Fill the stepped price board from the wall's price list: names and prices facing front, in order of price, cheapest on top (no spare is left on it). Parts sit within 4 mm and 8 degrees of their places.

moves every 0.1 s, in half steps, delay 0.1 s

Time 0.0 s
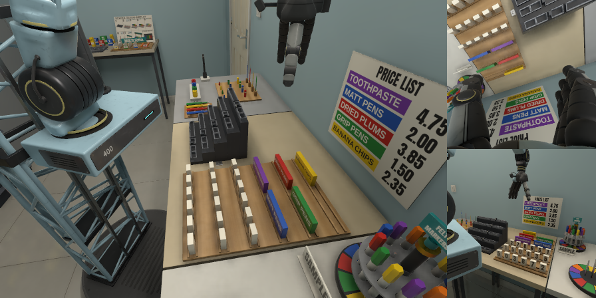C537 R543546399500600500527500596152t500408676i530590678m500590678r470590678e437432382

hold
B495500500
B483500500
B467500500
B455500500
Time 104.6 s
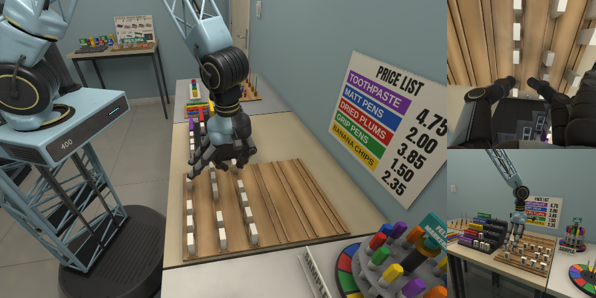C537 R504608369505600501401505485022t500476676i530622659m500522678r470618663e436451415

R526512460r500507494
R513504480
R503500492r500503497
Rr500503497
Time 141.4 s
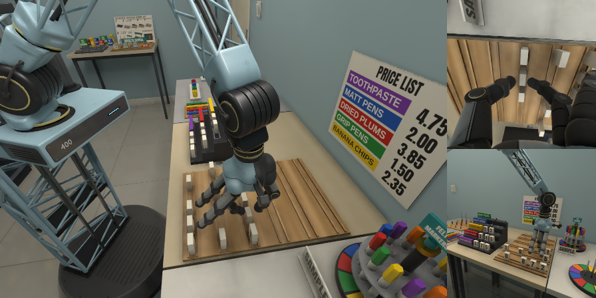C537 R512614336505600501401505485023t500476676i530623659m500522678r470624658e453464397

R500512500
hold
R500502500
hold
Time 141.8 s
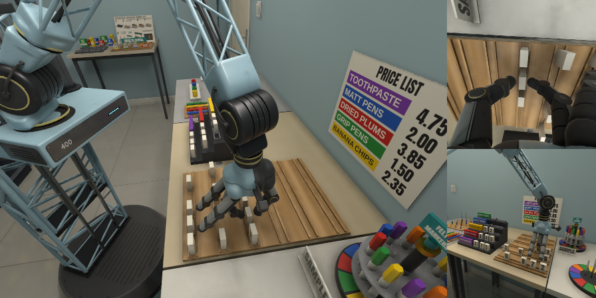C537 R512617336505600501401505485023t500476676i530623659m500522678r470624658e454466397

hold
Rt500502500i500502498m500499500
Rt500506500m500496500
hold
Rt500506500m500496500
Rt500506500m500495500
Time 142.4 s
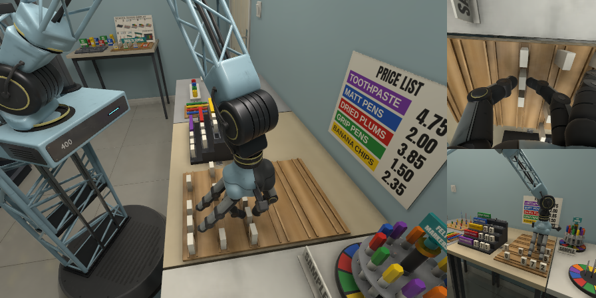C537 R512617336505600501401505485015t500481676i530622659m500519678r470624658e454466397

Rt500506500
Rt500502499m500498499
Rt500504498i500501499m500492497r500499501
Rt500507496i500496503m500487494r500495504
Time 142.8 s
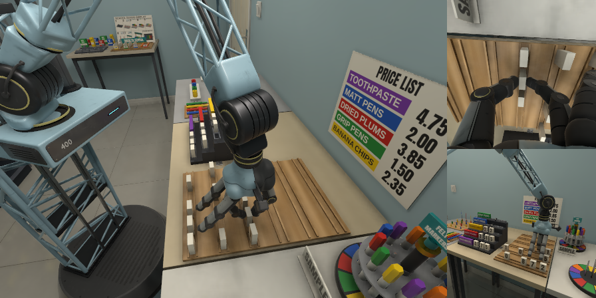C537 R512617336505600501401505485011t500484676i530622659m500518678r470624658e454466397

Rt500509496i500492506m500485494r500491507
R500498500t500509496i500492506m500485494r500491507
R500486500i500495504r500492506
R500472500i500498501r500492505
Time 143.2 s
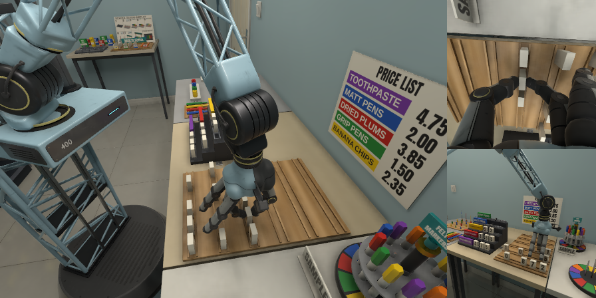C537 R512617336505600501401505485009t500484675i530610669m500517678r470615665e454466397

R495448506r500492505
R492428517r500492505
R480420538i500502498r500492505
R471426556499500502500r500492505
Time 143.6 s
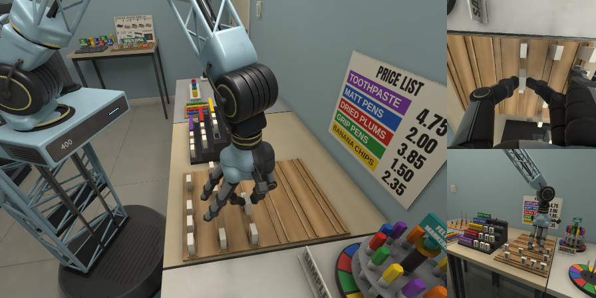C537 R511605339505600501401506485009t500485675i530604673m500517678r470606671e448460400

R465444574
R461462586500500503500e441462556
R460474590
R460480593499500504500
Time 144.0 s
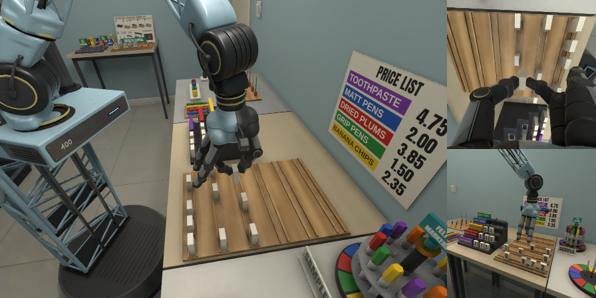C537 R503593355505600501401505485009t500485675i530602674m500517678r470599675e434449410

R463484596
R471488599
R475492600502500504500
R480496601
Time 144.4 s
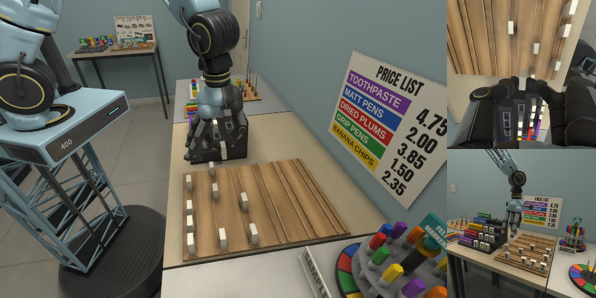C537 R496590377504600500401504485009t500485675i530602674m500517678r470599675e422443420

R482498600500498503500
R484500599
R485500590500500503500
R488500577
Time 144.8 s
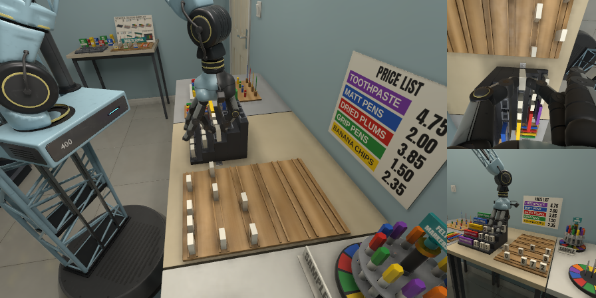C537 R492590398502600500401502485009t500485675i530602674m500517678r470599675e413441429

R491500554
R494500531
R497500513
hold
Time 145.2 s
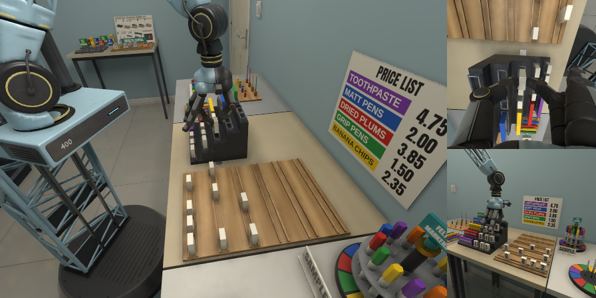C537 R490590409501600500401501485009t500485675i530602674m500517678r470599675e409441433

hold
hold
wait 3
R502510501501502498500
R503520502
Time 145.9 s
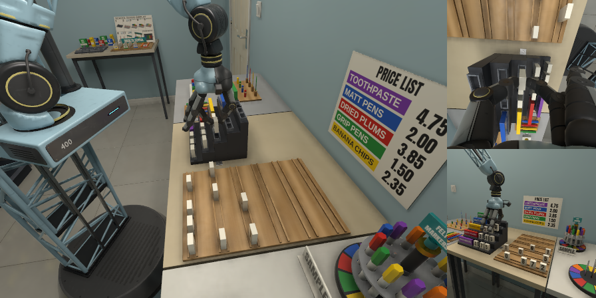C537 R490590409501600500401501485009t500485675i530602674m500517678r470599675e409441433

R502522501503502500500
R500520500
R500516500501502498500
R500514500
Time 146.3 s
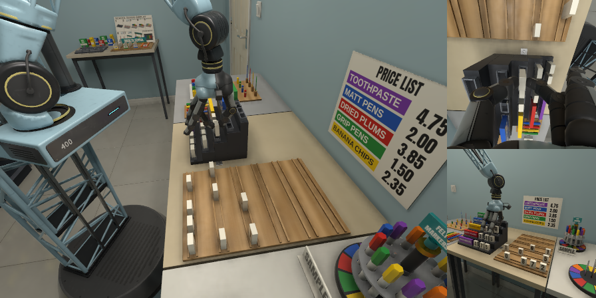C537 R491594409502600502401502486009t500485675i530602674m500517678r470599675e412443434

R498512499
R498512499
R500514500
R502514501
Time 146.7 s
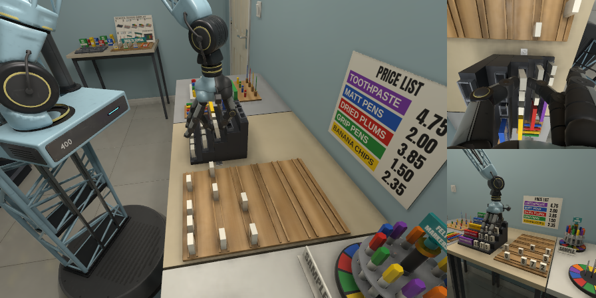C537 R491597409502600502401503487008t500486675i530602674m500517678r470599675e414443434

hold
R500504500
hold
hold
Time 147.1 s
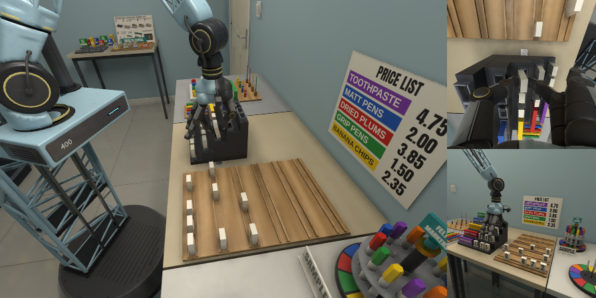C537 R491598409502600502401503487008t500486675i530602674m500517678r470599675e415444434

R500492500
R500480500
R500472500
R500470500
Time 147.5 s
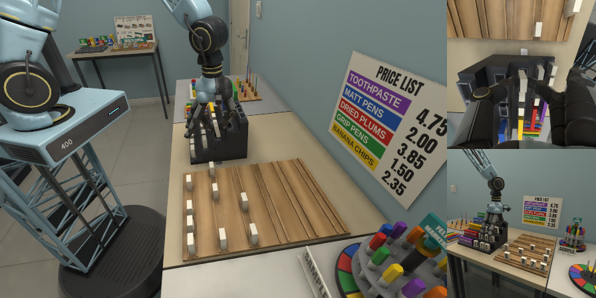C537 R491596409502600502401502487009t500485675i530602674m500517678r470599675e413443434

R501476498t500507498m500484494
R500486500
hold
hold
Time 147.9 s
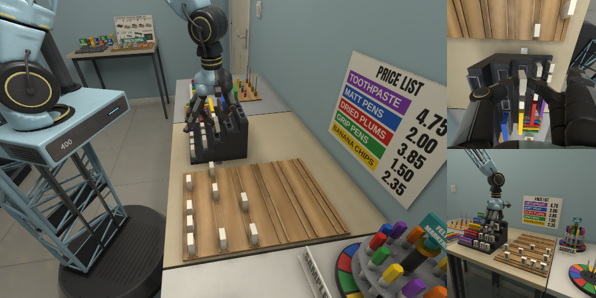C537 R491591409502600502401503487009t500484676i530602674m500516677r470599675e410441433

hold
hold
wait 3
R496506499
R493514499498498499500
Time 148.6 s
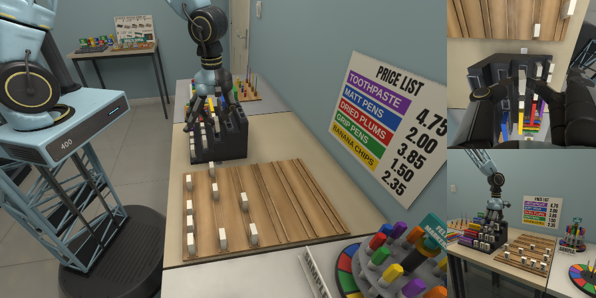C537 R491591409502600502401502487009t500484676i530602674m500516677r470599675e410441433

R493520499
R494520501
R499514502
R500510500
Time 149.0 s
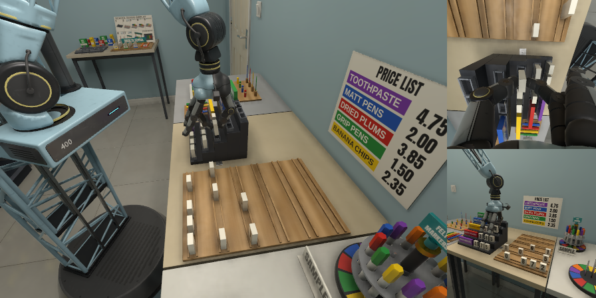C537 R489595409503600501401503486009t500484676i530602674m500516677r470599675e411442434

R500504500
hold
Rt500509496m500486494
hold
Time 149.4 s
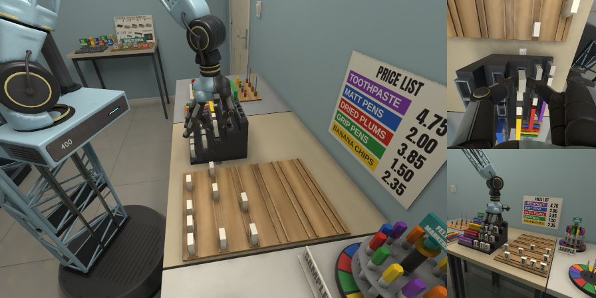C537 R489596409503600501401503486009t500484676i530602674m500516677r470599675e412443434

hold
hold
hold
R500504500498500499500
R500510500
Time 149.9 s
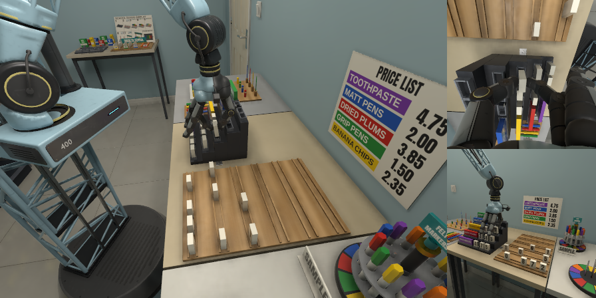C537 R489596409503600501401503486009t500484676i530602674m500516677r470599675e412443434

R499512502
R500510500
R498508499501500496500
R498508499
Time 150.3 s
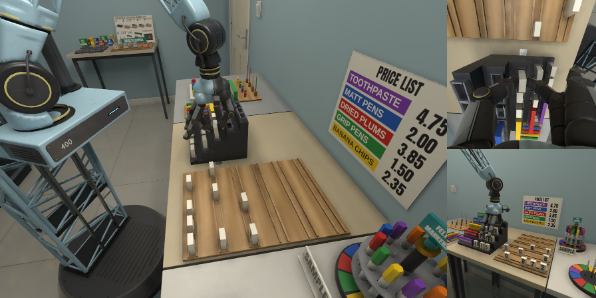C537 R489598409503600500401503486009t500484676i530602674m500516677r470599675e413443435

R497506500501500496500
R500504500501500496500
hold
R500500500
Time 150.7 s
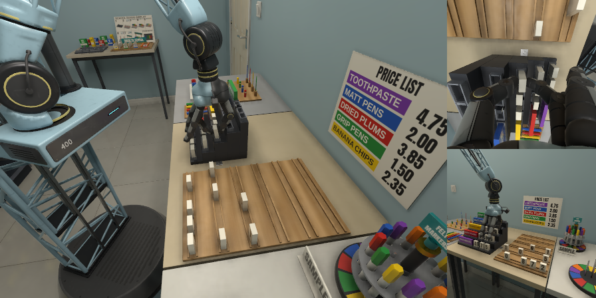C537 R489600409507600501401507486009t500484676i530602674m500516677r470599675e413443433

hold
hold
hold
Rt500507498i500505497m500489496
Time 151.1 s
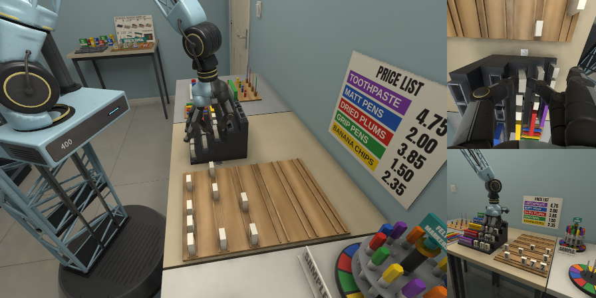C537 R489600409507600501401507486009t500484676i530602674m500516677r470599675e413443433

Rt500502499i500502499m500496499
Rt500499500i500501500m500501500
hold
Rt500499500
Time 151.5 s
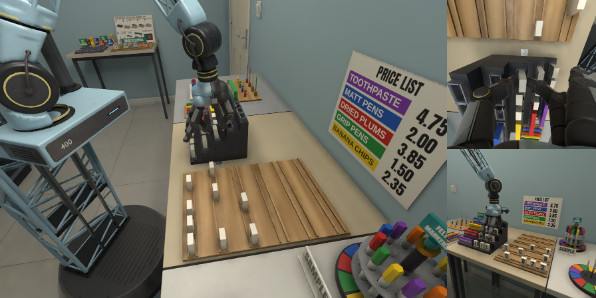C537 R489600409507600501401507486010t500483676i530603673m500517678r470599675e413443433

Rt500498500i500499501m500500499
Rt500495500i500503498m500502500r500505497
Rt500492500i500504498m500504500
Rt500492500m500504500
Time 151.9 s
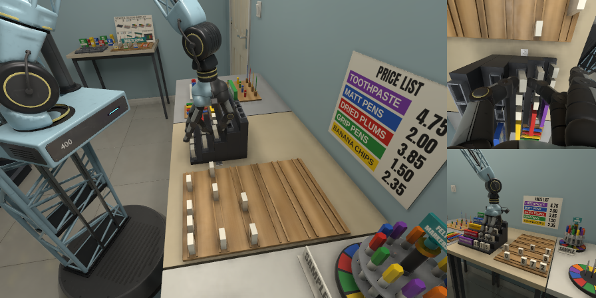C537 R489600409507600501401507486013t500483675i530603674m500519678r470599675e413443433

Rt500491501m500502500
Rt500492501m500499500
hold
Rt500492502
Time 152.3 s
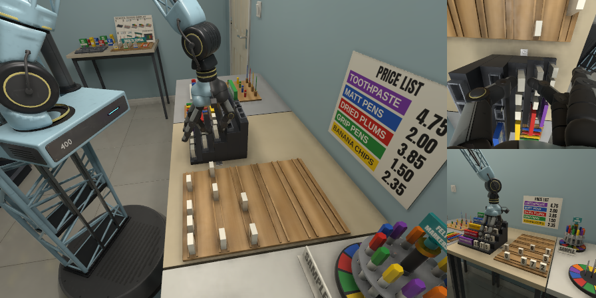C537 R489600409507600501401507486019t500479674i530606671m500521678r470604672e413442433

R503500500t500492502
R503498500t500491502
R504494501
R504490501t500492503
R504480498t500492503
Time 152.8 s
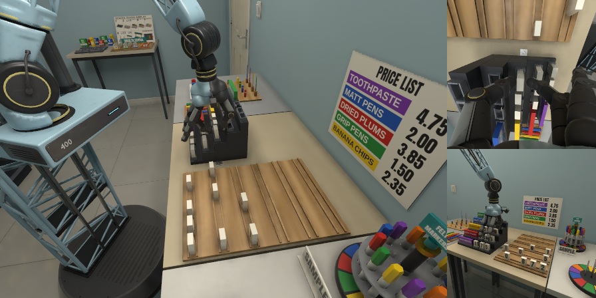C537 R489599409507600501401507486020t500477675i530606671m500521678r470604672e412442433

R503472492
R498468470
R491470443t500497501
R486484413t500503499i500508494r500509494
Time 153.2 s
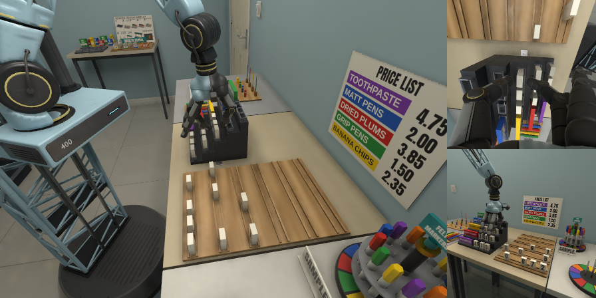C537 R489594407507600501401507486026t500471677i530606671m500520678r470604672e409440431

R486500395t500505498i500511492m500501500r500515490
R486512388i500514489r500516489
R486518388499500502500t500504499i500511491r500512491
R485520389t500502500i500508493r500507494
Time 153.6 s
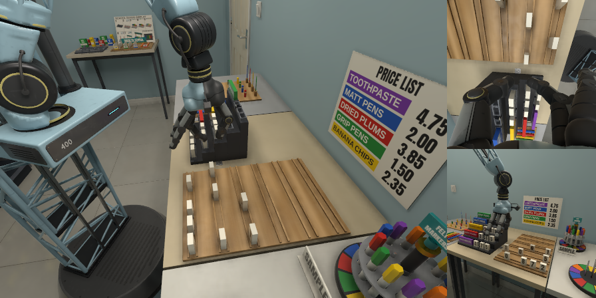C537 R486593386507600501401507486024t500474676i530616664m500521678r470617664e411438421

R486522391i500505496r500504496
R485524389
R485524389i500501499r500504496
R484524391r500503497
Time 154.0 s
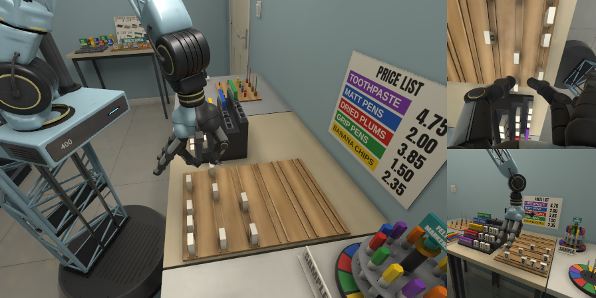C537 R482598362506600501401506486022t500476676i530625657m500521678r470621661e421441410

R484524391499498502500r500503497
R485524392i500503497r500503497
R485526392r500503497
R486528401r500503497
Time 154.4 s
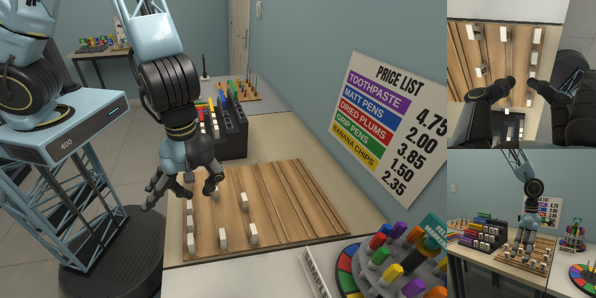C537 R479603338505600501401505485022t500476676i530621660m500521678r470619662e430445397

R488526415
R491522443r500506494
R495518468i500504496
R498510486
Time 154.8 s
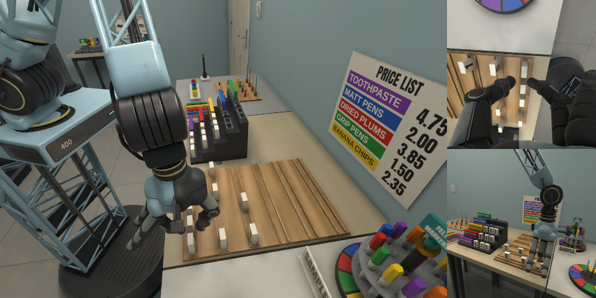C537 R477609320505600501401505485022t500476676i530622659m500521678r470618663e437451384

hold
Ri500503497
hold
R500500500
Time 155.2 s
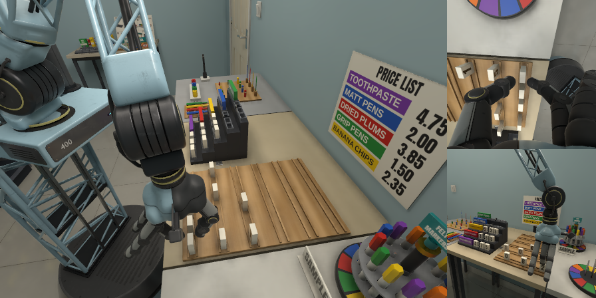C537 R476610318505600501401505485022t500476676i530622660m500521678r470619662e438452383

Ri500503497
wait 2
R500510500
R499522502i500503497
R500530503
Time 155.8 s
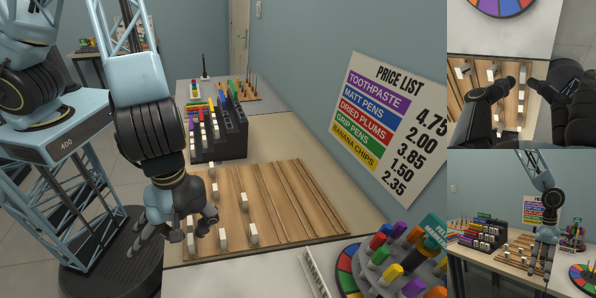C537 R476612318505600501401505485022t500476676i530621661m500521678r470619662e439452383

R500528503
R500520500i500503497
R500512500
Ri500503497
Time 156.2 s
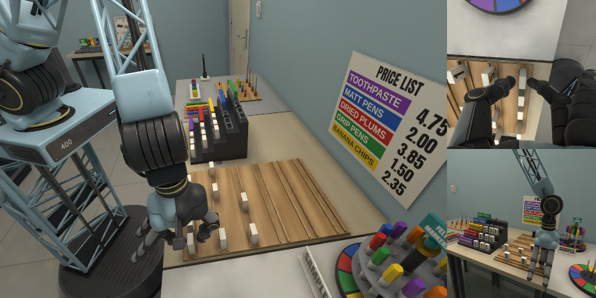C537 R476617318505600501401505485022t500476676i530619662m500521678r470619662e442455380

Ri500503497
Ri500503497
Ri500503497
Rt500502500i500508493m500499500
Rt500505500m500496500
Rt500505500
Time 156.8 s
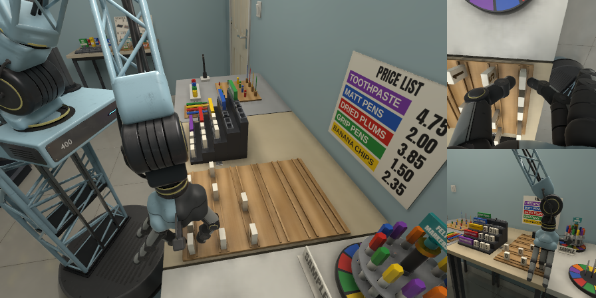C537 R476617318505600501401505485022t500476676i530616664m500521678r470619662e442455380

Rt500505500m500496500
Rt500505500m500496500
Rt500505500m500496500
Rt500501500m500499500
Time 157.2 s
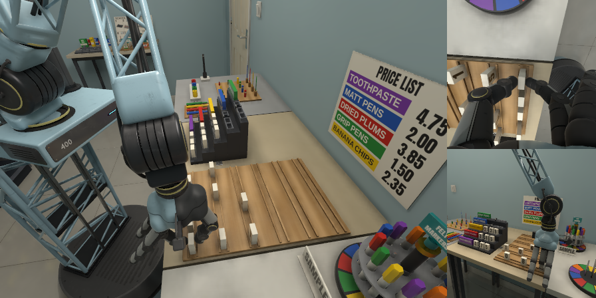C537 R476617318505600501401505485013t500481676i530622660m500517678r470619662e442455380

Rt500503498i500502498m500494497r500505496
Rt500506497i500498502m500488495r500501499
Rt500509496i500494505m500485494r500496503
R500498500i500492506r500492506
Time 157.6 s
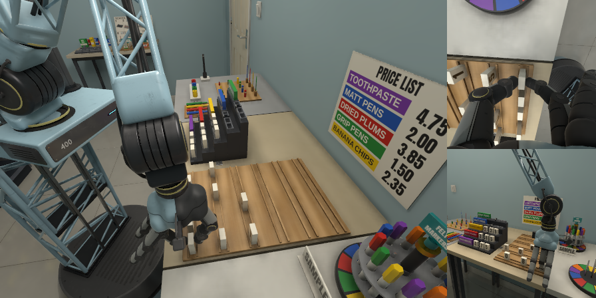C537 R476617318505600501401505485010t500483676i530621661m500516678r470620661e442455380

R500486500i500491506r500493505
R500470500i500493505r500497502
R501444508i500492505r500499500
R502422520499500502500i500492505
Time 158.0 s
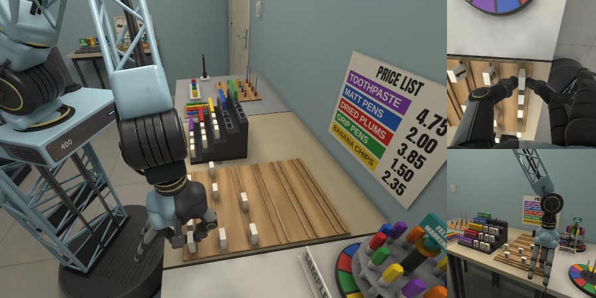C537 R476614318505600501401506485009t500483675i530611668m500516677r470607671e440454381

R507418546
R513428571i500494503r500504497
R517444589500500503500
R518456598i500495502
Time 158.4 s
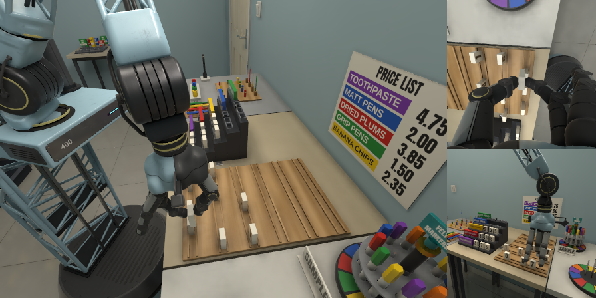C537 R478598327505600500401505485009t500483675i530603673m500516677r470603674e429445393

R520466602i500495502
R520474604e463486560
R520480607500500503500i500496502e467490558
R520484607e468492551
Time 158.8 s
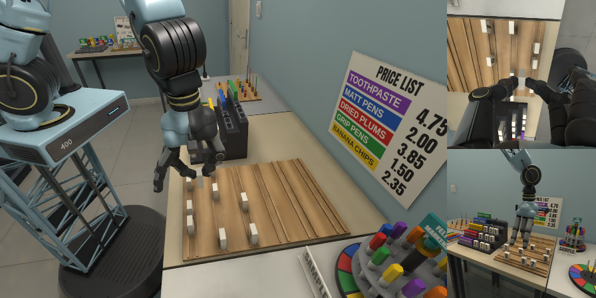C537 R482590349504600500401504485009t500483675i530597675m500516677r470602674e419440407

R519486606
R520486607502498501500
R522484608
R522486606502500501500
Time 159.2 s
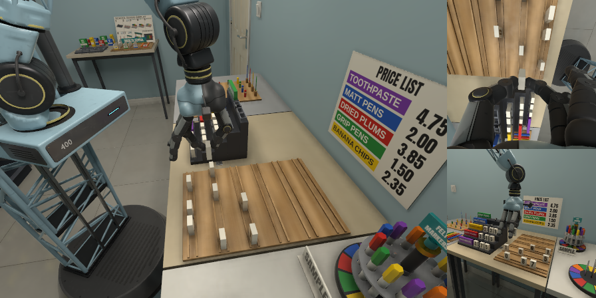C537 R487586373503600500401503485009t500483675i530594677m500516677r470602674e412438418

R519486606
R519486606500500503500
R519486606
R522486606
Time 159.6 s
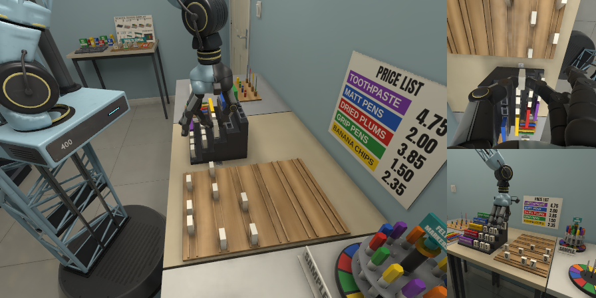C537 R491583396502600500401502485009t500483675i530594677m500516677r470602674e407438427

R520488607
R520490604
R518494598502500501500
R516498584
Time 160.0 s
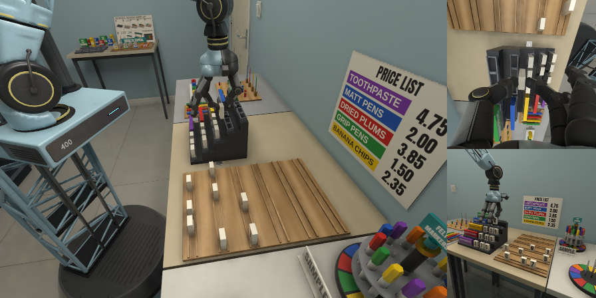C537 R496580419501600499401501485009t500483675i530594677m500516677r470602674e405440436

R511502557
R505506532
R502504514
hold
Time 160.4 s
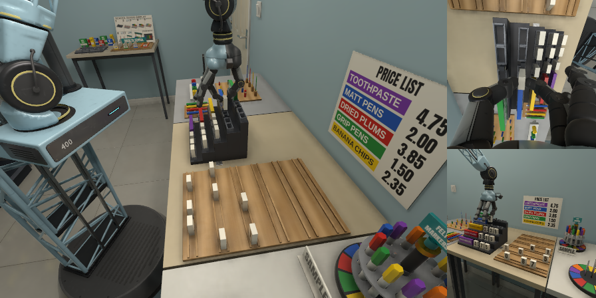C537 R498581433501600500401501485009t500483675i530594677m500516677r470602674e405443442

hold
hold
hold
hold
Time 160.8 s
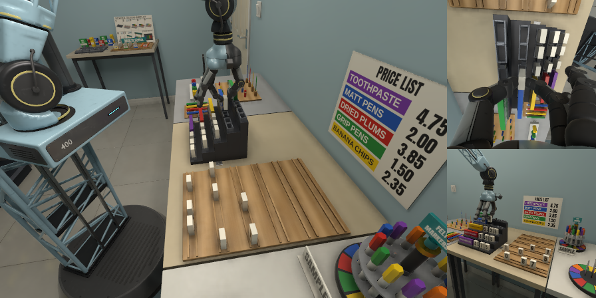C537 R498581433501600500401501485009t500483675i530594677m500516677r470602674e405443442

hold
R497510500501498496500
R497520500499498492500
R497522500
R498520499500500497500
